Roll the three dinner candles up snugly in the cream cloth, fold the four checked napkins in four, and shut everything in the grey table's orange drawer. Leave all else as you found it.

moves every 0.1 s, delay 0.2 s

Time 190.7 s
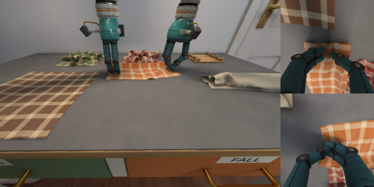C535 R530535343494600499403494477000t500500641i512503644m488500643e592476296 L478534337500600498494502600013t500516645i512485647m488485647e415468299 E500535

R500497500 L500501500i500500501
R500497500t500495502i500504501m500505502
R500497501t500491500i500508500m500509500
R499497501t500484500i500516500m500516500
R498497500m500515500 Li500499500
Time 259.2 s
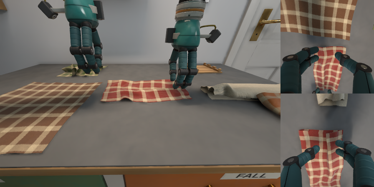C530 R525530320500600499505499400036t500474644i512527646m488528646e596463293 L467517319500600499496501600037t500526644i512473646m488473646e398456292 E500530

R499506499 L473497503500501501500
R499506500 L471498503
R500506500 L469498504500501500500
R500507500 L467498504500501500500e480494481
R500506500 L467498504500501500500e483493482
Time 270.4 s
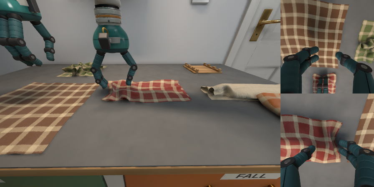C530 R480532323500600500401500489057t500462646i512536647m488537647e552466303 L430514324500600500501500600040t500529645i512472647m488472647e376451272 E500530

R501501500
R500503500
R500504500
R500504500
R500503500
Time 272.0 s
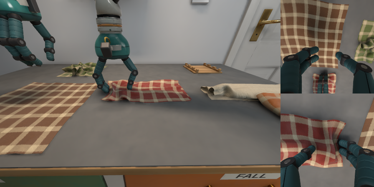C530 R480536323501600500401501489057t500462646i512536647m488537647e552468303 L430514324500600500501500600040t500529645i512472647m488472647e376451272 E500530

R503502500t500508499i500494499m500494499e502497501
R504502500t500514497i500489498m500489498
R504501501t500520495i500483497m500485497
R503501500t500521494i500481497m500484497
R502501500t500512497i500488498
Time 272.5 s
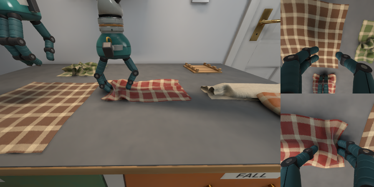C530 R481536323501600500401501489040t500472644i512530645m488529645e553467303 L430514324500600500501500600040t500529645i512472647m488472647e376451273 E500530

R502500500t500503501i500494500m500495500
R502500501t500498503i500499501m500499501
R502500501t500495503i500503502m500503502
R503500500t500491503i500506502m500506502
R503500500t500489503i500509502m500508502
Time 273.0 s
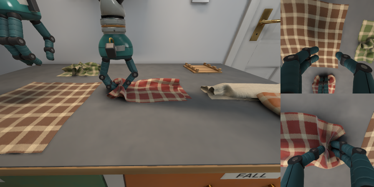C530 R482536323501600500401501489014t500486642i512516644m488517644e554467303 L430514324500600500501500600040t500529645i512472647m488472647e376451272 E500530

Rt500492503i500506502m500504502
R502501500t500494502i500504501
R503501500t500495502i500503501
Rt500495502i500502501
Ri500500501
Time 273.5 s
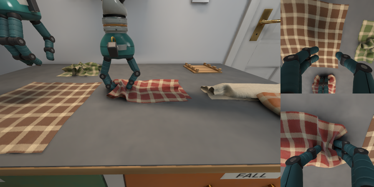C530 R483536323500600500401501489030t500477645i512523646m488524647e555467303 L430514324500600500500500600040t500529645i512472647m488472647e376451273 E500530

Ri500499500
Rt500496501
Rt500500501i500497500m500498500
R502503500t500503499i500496499m500497499
Rt500508498i500493498m500494498
R502502500t500513496i500490497m500490497
R502502500t500516494i500488496m500488496
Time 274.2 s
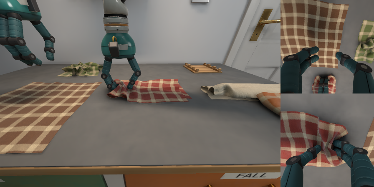C530 R484536323501600500401501489028t500477645i512522647m488522647e556467303 L430514324500600500501500600040t500529645i512472647m488472647e376451273 E500530

R502501500t500517493i500487496m500486496
R503500501t500511496i500490497
Rt500506499i500494499m500494499
R502500500t500506499i500493499m500494499
R502500500t500513494i500488496m500488496
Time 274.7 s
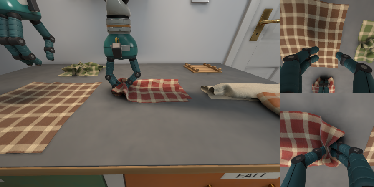C530 R485536323501600500401501489000t500494640i512509643m488509643e557467303 L430514324500600500501500600040t500529645i512472647m488472647e376451272 E500530

R503500500t500514493i500486495m500486495
R503501500t500515492i500486494m500486494
R503501500i500486494m500486494
Rt500516492
R501501500m500485494
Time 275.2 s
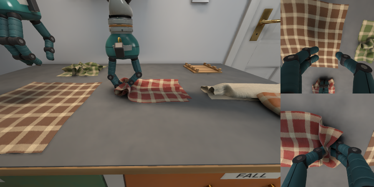C530 R486536323500600500401500489000t500494641i512509645m488509644e558467303 L430514324500600500501500600040t500529645i512472647m488472647e376451272 E500530

R501501500i500485493
Rt500516491
Ri500484493m500484493
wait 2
R501498500t500517491
R501496500
R500494501
R500491500
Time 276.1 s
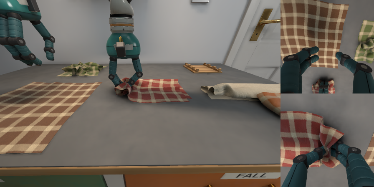C530 R487535323501600500401501489000t500494642i512508645m488508645e559467303 L430514324500600500501500600040t500529645i512472647m488472647e376451272 E500530

R501488500m500484492
R503485500
R505481501i500484492
R507479501
R508479501
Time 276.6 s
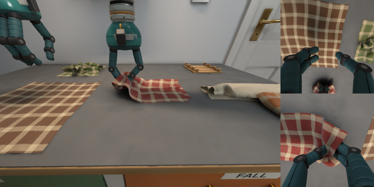C530 R488529323501600500401501489000t500494642i512508645m488509645e560464303 L430514324500600500501500600040t500529645i512472647m488472647e376451272 E500530

R508479501
R507482500e506487499
R506487500
R503493500
hold
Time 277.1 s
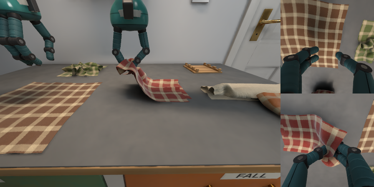C530 R492519324501600500401501489000t500494642i512508645m488509645e564458303 L430514324500600500500500600040t500529645i512472647m488472647e376451272 E500530

hold
hold
R505493499
R511485498
R516479497501501500500
R519476496
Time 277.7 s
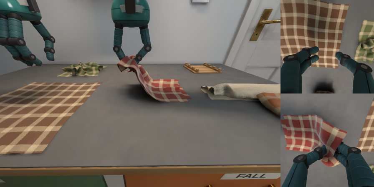C530 R493517324501600500401501489000t500494642i512508645m488509645e566457302 L430514324500600500501500600040t500529645i512472647m488472647e376451272 E500530

R520474495500501500500
R520474495499501500500
R520476495499502501500
R520477494
R519479492500501500500e517485492
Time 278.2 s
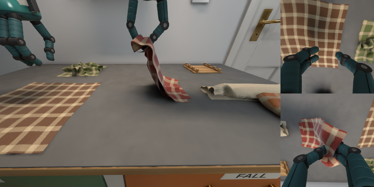C530 R503504322500600501400500491000t500494642i512508645m488509645e576450300 L430514324500600500501500600040t500529645i512472647m488472647e376451272 E500530

R518480491500501499500
R517481490
R517482488500501500500
R518482487500501500500
R517485486
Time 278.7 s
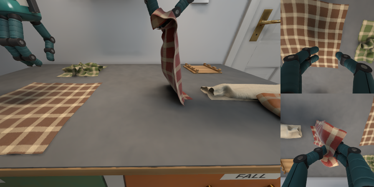C530 R514492317500600500400500494000t500494642i512508645m488509645e586444296 L430514324500600500500500600040t500529645i512472647m488472647e376452272 E500530

R515489486500501500500
R513493485500502500500
R512496485
R511498484499501499500
R510499482
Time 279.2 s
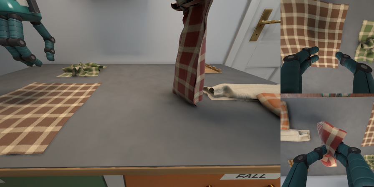C530 R522485310499600501400499496000t500494642i512508645m488509645e595440290 L430514324500600500501500600040t500529645i512472647m488472647e376452272 E500530

R509500480500501500500
R508500480500502500500
R508500481
R507499482
R506500483499501500500e509495492
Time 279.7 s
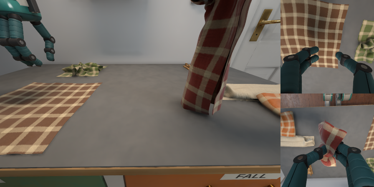C530 R528484299500600501400500498000t500494642i512508645m488509645e601439286 L430514324500600500501500600040t500529645i512472647m488472647e376452272 E500530

R504500486
R503500490
R502500495
hold
R500500500500500500500
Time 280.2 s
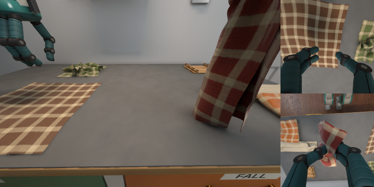C530 R530484291500600500400500500000t500494642i512508645m488509645e605437283 L430514324500600500500500600040t500529645i512472647m488472647e376452272 E500530

hold
R500499500
R497496500
R491492500
R487491500
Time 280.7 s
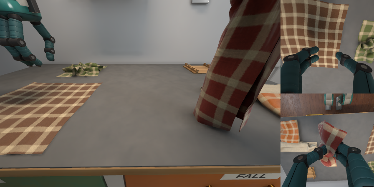C530 R531484291500600500400500500000t500494642i512508645m488509645e605437282 L430514324500600500500500600040t500529645i512472647m488472647e376452272 E500530

R485492501
R486497501
R488502500
R495507500
R505511500
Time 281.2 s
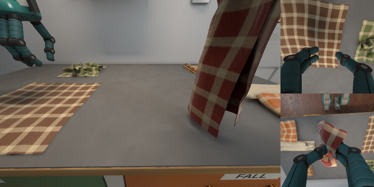C530 R524481291500600500400500499000t500494642i512508645m488509645e599435286 L430514324500600500501500600040t500529645i512472647m488472647e376452272 E500530

R513513500
R518513500
R518513500
R517513500
R516513500
